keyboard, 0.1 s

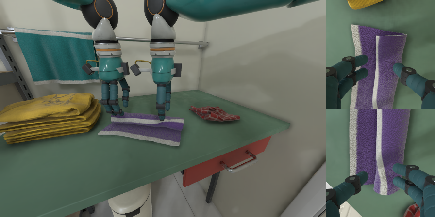R 0 140 302, 1 100 8, 10 -8 99, 38, tips 0 -28 145, 12 27 146, -12 27 146. L -133 139 326, 1 100 8, 13 -8 99, 38, tips 0 28 145, 12 -27 147, -12 -27 147. Base. Head 0 24. Camera 1073, 0 41 91, 100 0 0

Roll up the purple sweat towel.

R> w4 k2 L> f1 w5 k2
